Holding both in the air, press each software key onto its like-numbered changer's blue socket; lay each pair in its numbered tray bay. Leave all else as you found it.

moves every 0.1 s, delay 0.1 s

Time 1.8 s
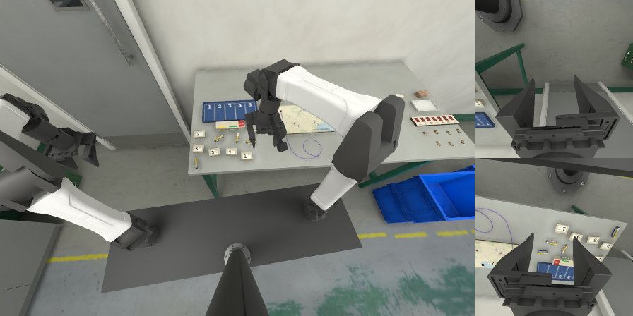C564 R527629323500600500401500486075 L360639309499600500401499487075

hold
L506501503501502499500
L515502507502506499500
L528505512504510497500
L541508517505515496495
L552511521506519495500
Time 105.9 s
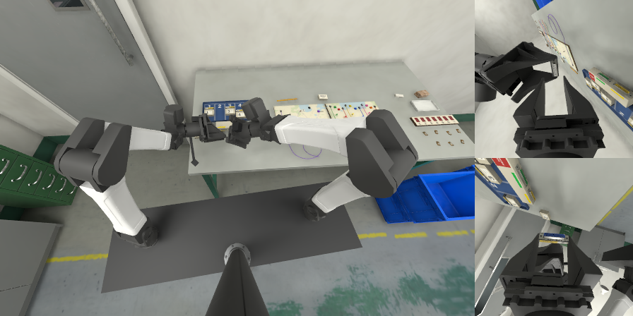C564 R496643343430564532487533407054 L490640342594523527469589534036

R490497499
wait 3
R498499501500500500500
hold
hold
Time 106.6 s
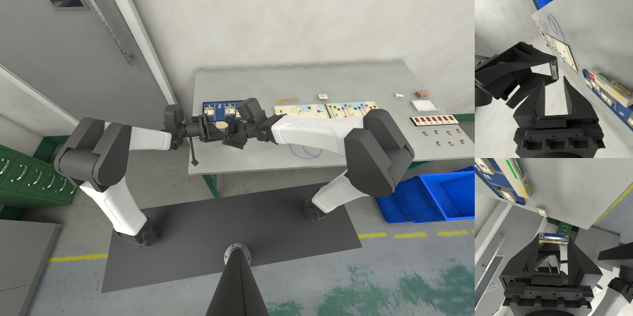C564 R493643342430565531490534406054 L490640342594523527469589534036

hold
L504501500500500501500
L509504501500500501497
L512504503500499501500
L514505503
L514505502
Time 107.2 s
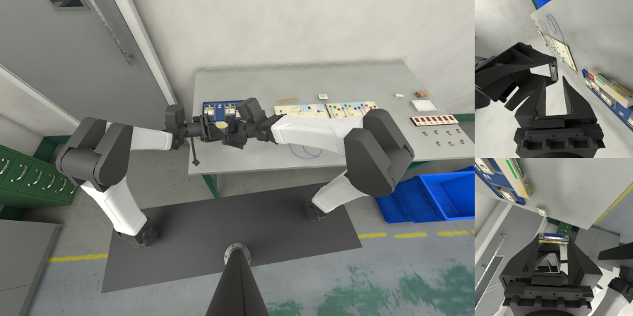C564 R493643342430565531490534406054 L492641343593523527468588534033

L513505502
L511504502
L509503502
L506502501
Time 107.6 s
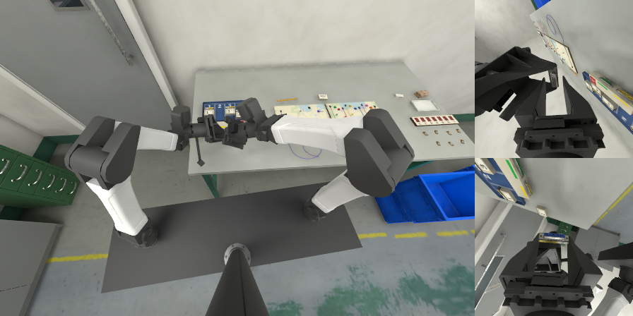C564 R493643342430565531490534406054 L496642343593524527468588534033

hold
hold
hold
L502501501500500500467
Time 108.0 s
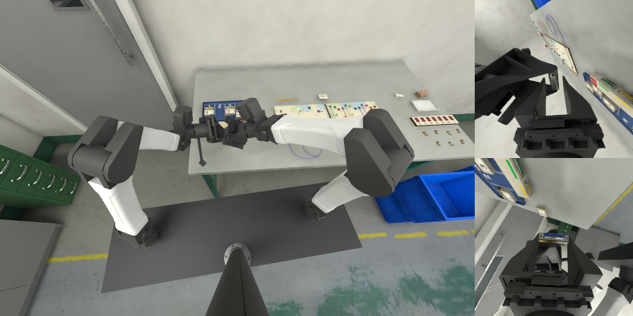C564 R493643342430565531490534406054 L498643343593524527468588534033

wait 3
L501500501
hold
hold
R498499501500500500521
hold
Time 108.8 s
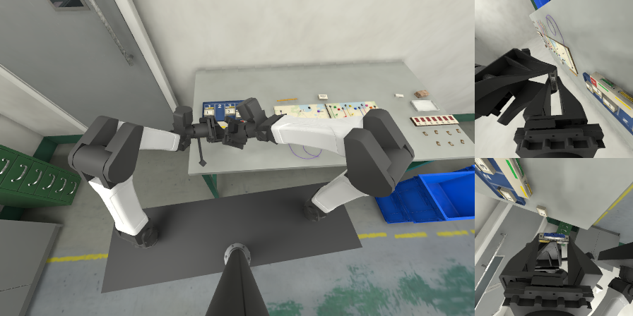C564 R493643342430565531490534406054 L498643343593524527468588534015

hold
hold
R502498499 L495499503500498500500
R508494498 L483498506501495500500
R511491496500502501500 L466498509501491500500
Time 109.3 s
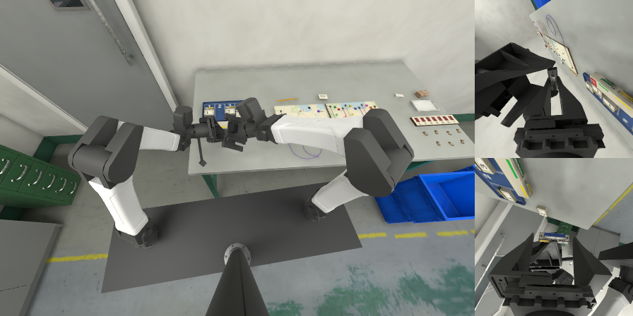C564 R494642343430565531490534406075 L497643343593524528467588533015

R512488497500505502500 L445497514501487500500
R500496503498513503500 L431496518502484500500
R479508514495524506500 L425495519502482499500
R462520524494533508500 L422497518502481499500
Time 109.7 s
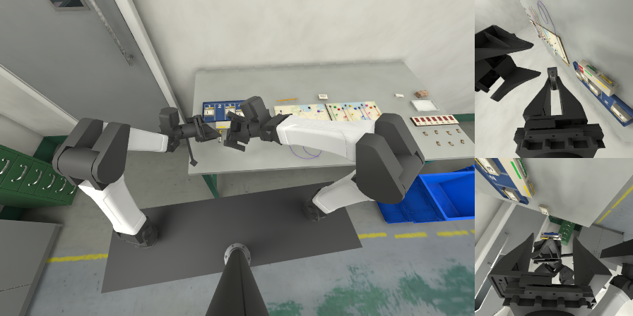C563 R496639342431563535484533407075 L481643348588524540463588529015

R450527530493538510500 L421498517501480500500
R448530530493539510500 L421499518500480500500
R450531529493540509500 L421499519500480500500
R452532527493539508500 L419499520500480499500
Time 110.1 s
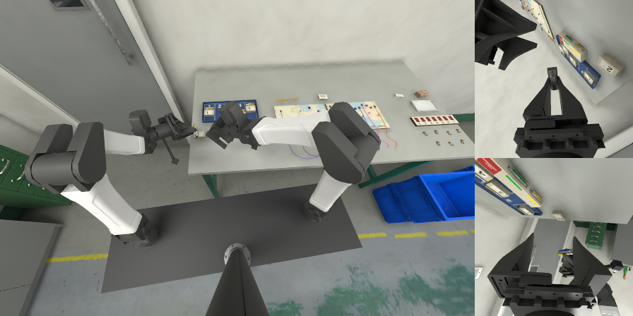C564 R482647351444561557444523420075 L455643355576524560457588519015

R455532525493536508500 L418498522500479499500
R460531522494533507500 L418498522500479499500
R464528520494529506500 L420499520500480500500
R468526517495526505500 L429500516500482500500
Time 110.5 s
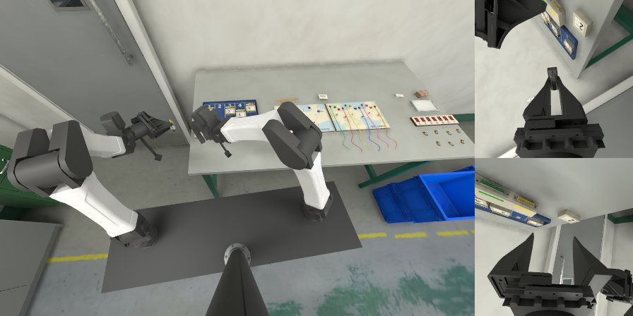C564 R466657361466561572413510451075 L427643362559524577454588508015

R471523516495524504500 L446500512500486499500
R476521513496521503500 L464500508500491499500
R479518511497518503500
R485515508498514502500
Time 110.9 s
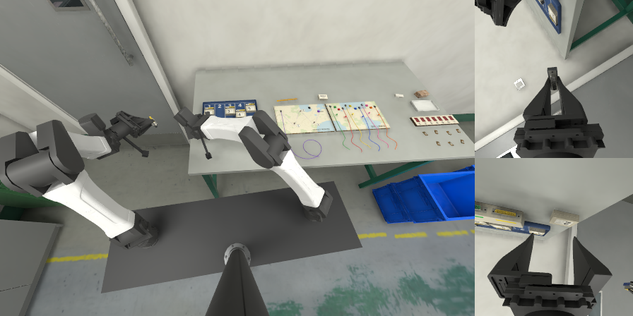C564 R456664367484563576402502478075 L407643367545524586453588500015

R490511506498510501500
R495508504499506500500 L497500502
hold
R499504500500501500500
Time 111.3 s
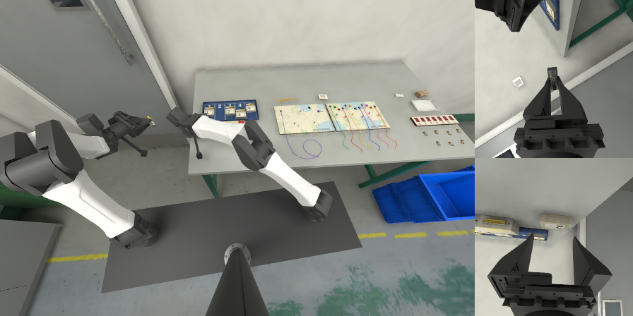C564 R452667370492565576400499491075 L406643367544524587453588500015

hold
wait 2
R500508498499500500500
R500514497
R499519496
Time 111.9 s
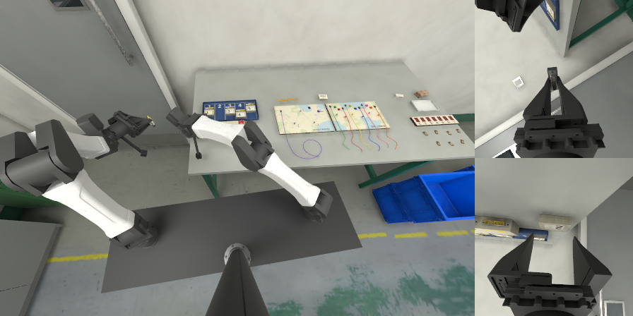C564 R451668370493565576400498492075 L405643367544524587453588500015

R501522498
R501520498499500500500
R500517498
R499512498499500500500
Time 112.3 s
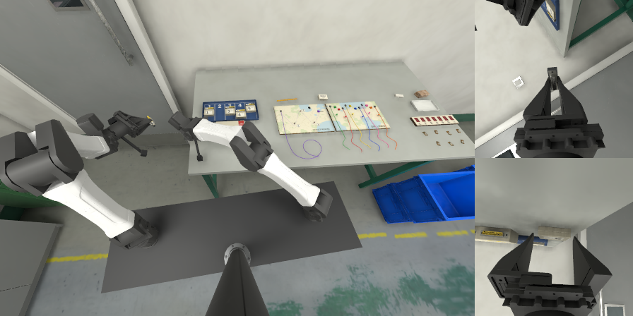C564 R452674370493565575400498492075 L405643367544524587453588500015

R499509498499500500460
R499506498499500500460
R499505498499500500460
R500505498499500500490
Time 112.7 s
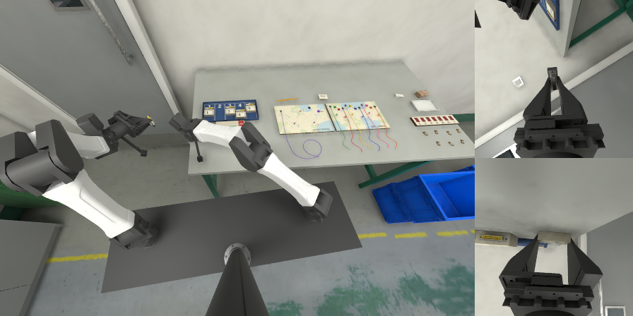C564 R452675370493566575400498493054 L405643367544524587453588500015

R499503498500500500490
R499494500500500501490
R498485501
R499479499500499501500
R503475500501498500500
R505474499503496501500
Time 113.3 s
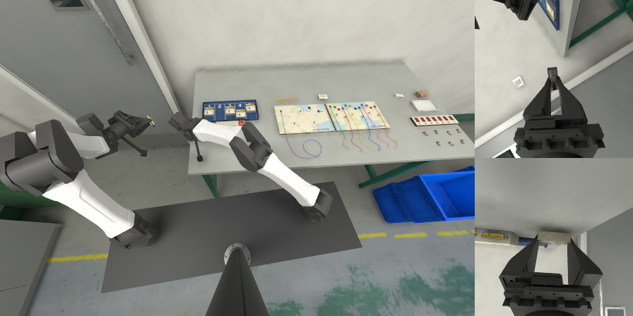C564 R452673370493566575400499493054 L405643367544524587453588500015

R509476500504493502500
R513481499505490502500 L499500501
R518485496506488502500 L500500500
R522488493507486501500 L508499498500502500500
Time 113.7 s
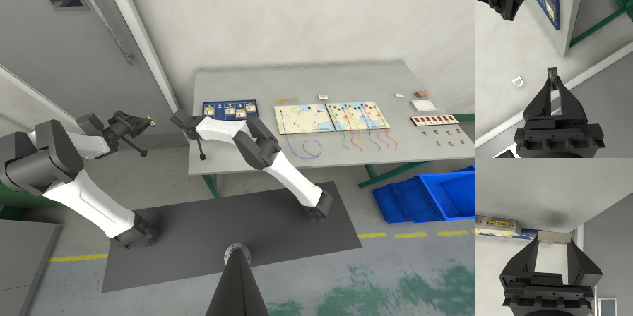C564 R455667369488564576401499485054 L406643367544524587453588500015

R526488490508484501500 L518498496501505501500
R528487489508481501500 L532497492501509501500
R530485487509479501500 L545496489501512501500
R532483486510477501500 L560496485501515500500
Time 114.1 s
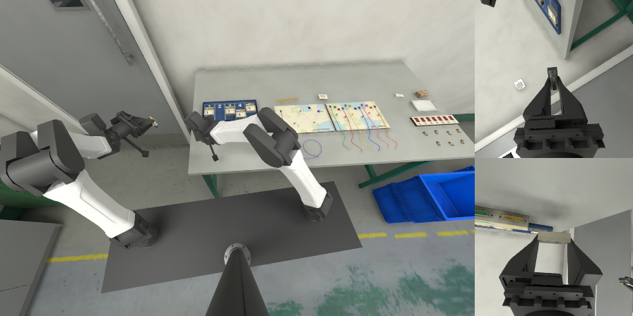C564 R463664366473558577406500467054 L410643366548524585453588502015

R534482484511476501500 L571497482501518500500
R536482483512475501500 L578498479501520500500
R537482483512474501500 L579498478501520500500
R538483482512473501500 L578498479501519500500
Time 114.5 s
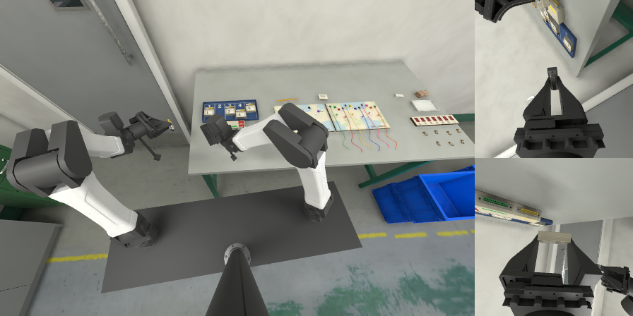C564 R475660360452549573418506443054 L433643361563524574454588511015

R538483482512472501500 L575498480500519500500
R538483481512472501500 L576499482500519500500
R539483481512472501500 L578500481500520500500
R541484480512472500500 L579500480500520500500
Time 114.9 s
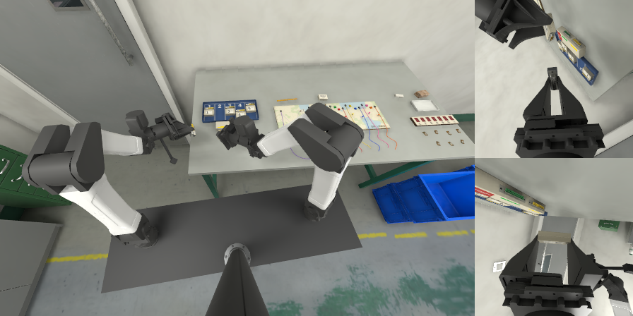C564 R488655354431540559441515421054 L459643354578524558458588521015

R542485479512471500500 L577501479499520500500
R540485479512471500500 L570502480498518500500
R536485481512473500500 L560502483498515500500
R523484486510478501500 L544501487499511500500
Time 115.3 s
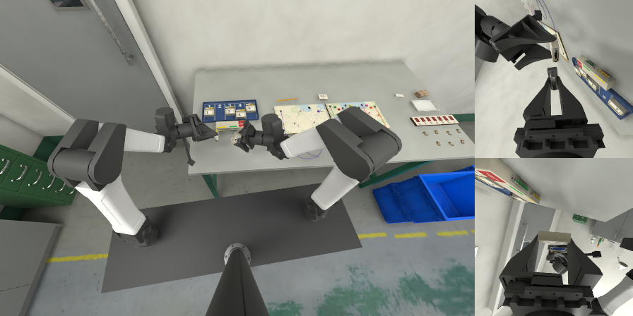C564 R501652348416536541466524409054 L482642347588523540463588529015

R509483491508485501500 L531500491500508500500
R498486495505491501500 L518500495
R492489498 L509500499
R492491501502499501500
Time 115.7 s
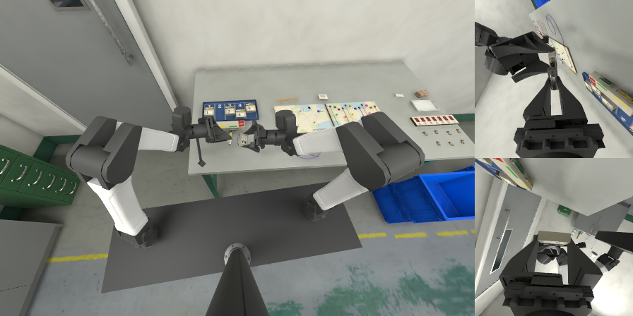C564 R508647343408532522489534407054 L497643343593524528468589533015

hold
hold
hold
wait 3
R496496502
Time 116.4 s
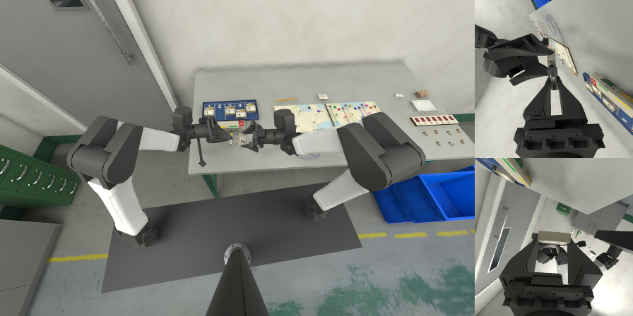C564 R506646342408532522490534407054 L497643342593524527468589533015

R495497501501500500500
R493497501500500500500
R492498501
R492498500
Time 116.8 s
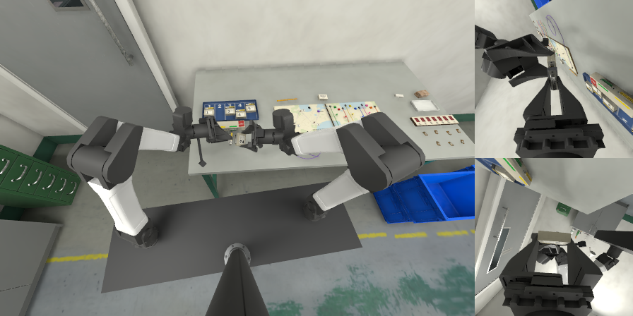C564 R505646342408532522490534407054 L497643342593524527468589533015

R492498500500500500500
R493497501
R494496502
hold
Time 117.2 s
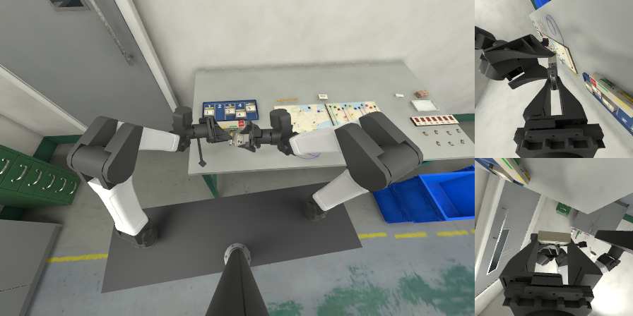C564 R503646342408533522490534406054 L497643342593524528467588533015

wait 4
R487483499505495505500 L506503496498502500500
R477468496510489509500 L511506491497504501500
R466449491516483515500 L517510484496505502500
R455430483522476521500 L524515477495507502500
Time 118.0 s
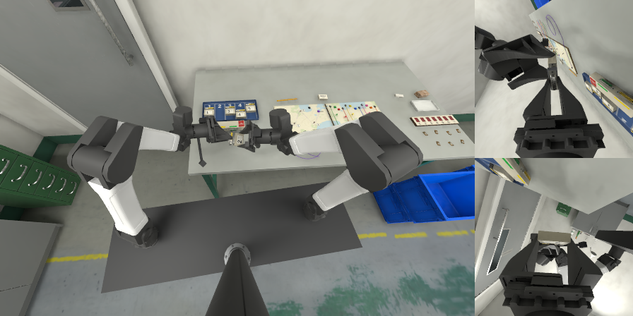C564 R502645342408533521490534407054 L498643342593524527468589533015

R446409474529469526500 L530520469493509503500
R438391464536462531500 L535525462492512504500
R433377455541456535500 L540529456490513505500
R429365446545451538500 L543532451489515505500
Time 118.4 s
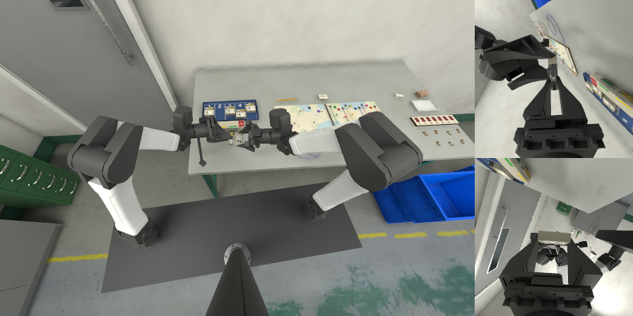C564 R501644342407531521491536407054 L499642342594524526468589533015

R428360442547449539500 L545534448
R430358440548448540500 L544535448488515506500
R430358440549448540500 L544535448
R432362443547450539500 L542534450489514506500
R440384457539459532500 L535528460491512505500
R451411473529470525500 L526522471493508504500
R466441485519480516500 L516516482495505503500
R482470494509490508500 L507509492497502502500
R500497499501499500500 L497502500499499501500
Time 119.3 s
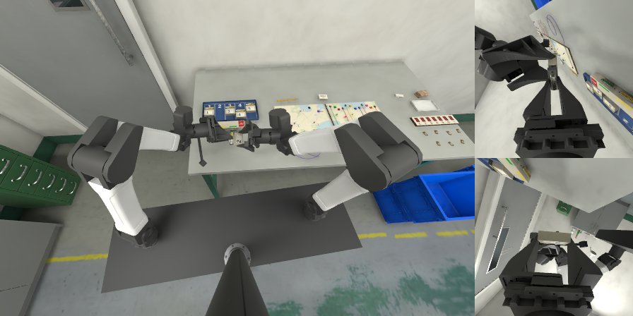C564 R501644342407531521491535407054 L499642342593524527468589534015

R515519501494506493500 L490497507501497500500
R518522501493508492500 L489495509502497499500
R516519501494507493500
R506509499497502497500 L496496504501499500500
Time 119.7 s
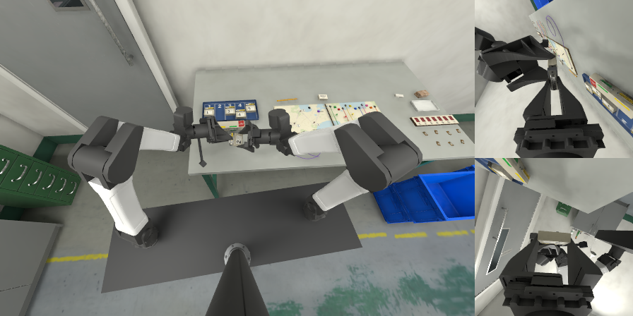C564 R502646342409533523489534406054 L497643343593524527467589533015

R499500499500499500500 L500498501500500500500
R498498499501498501500 L500499500
L500499500
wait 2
L500499500500500500521
L500499500
hold
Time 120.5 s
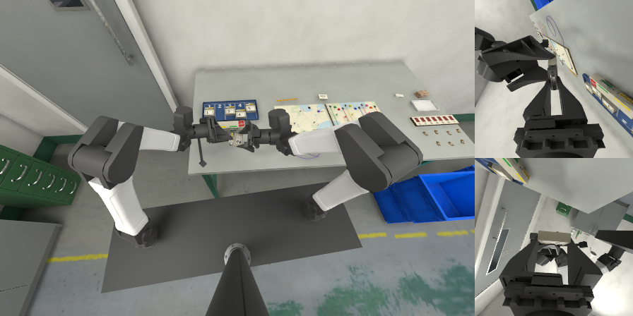C564 R502645342408533522490534406054 L498643342593524527467589533026

hold
R501500500 L497498500
R505502500500500500500 L491496500
R508503501499501500500 L483492499501499500500
R509502503499502500500 L474486500501498500500
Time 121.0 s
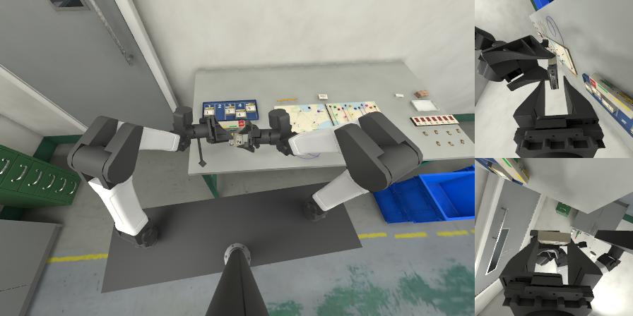C564 R503646342408533522490534406054 L497643343593524527467589532036

R504497509499505501500 L471482500501497500500
R495491517498510502500 L475481501500496500500
R489488526496516502500 L483486500
R483486533494521501500 L491492499
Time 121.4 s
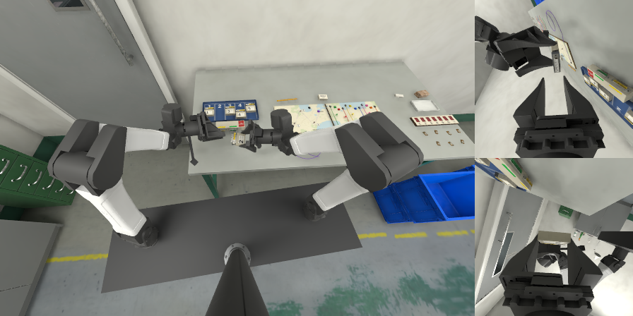C564 R504647344410534526484530406054 L488638343592524531466588532036

R479489537493524502500
R477494539491526502500
R476503542490529502500
R474509546489532502500
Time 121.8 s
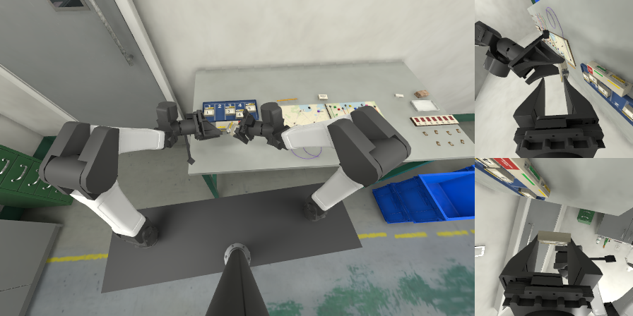C564 R499644355420537546459522411054 L486636343592524532466588531036

R472513548488534502500
R471515549488535501500
R473515547488534501500
R475514544489532501500
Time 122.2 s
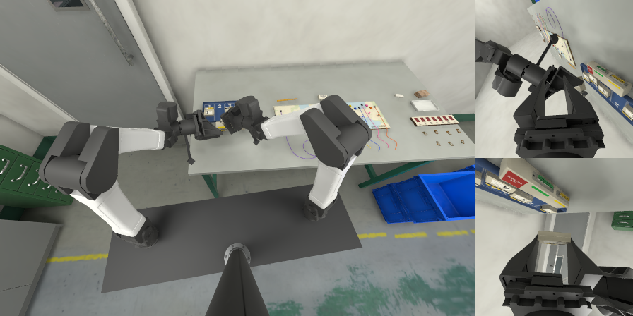C564 R491649371442545568427509432054 L486636343592524532466588531036

R478516540490530501500
R479519537490528500500
R481523533491526500500
R483526530492523500500
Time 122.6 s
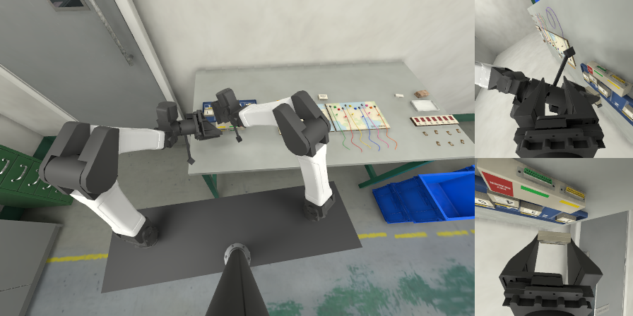C564 R484655385469555577407502462054 L486636343592524532466588531036

R486526526494520500500
R488524522495517500500
R491519517496513500500
R493513513497510500500
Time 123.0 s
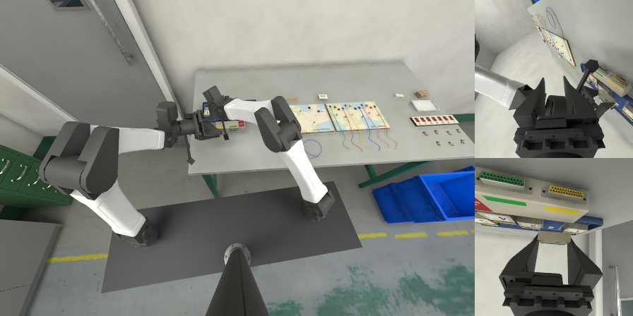C564 R479665394489563577401500486054 L486636343592524532466588531036

R495507508
hold
hold
hold
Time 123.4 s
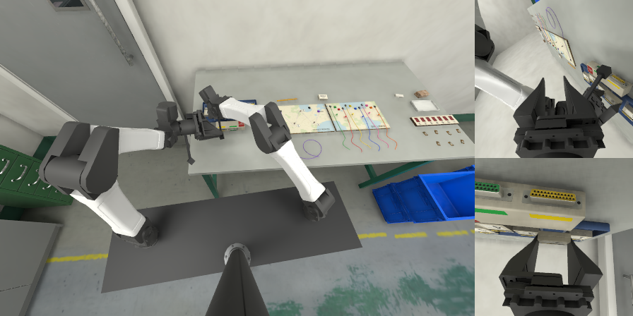C564 R478669397495565576400500494054 L486636343592524532466588531036

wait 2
R500502504501502500500
R502505507
R501507508501502501500
R501507509
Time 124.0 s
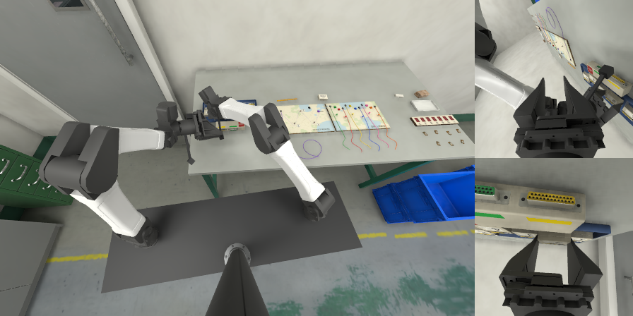C564 R478670398496565576400500495054 L486636343592524532466588531036

R500506509
R500506508501501501505
R500506506501500501500
R499505505
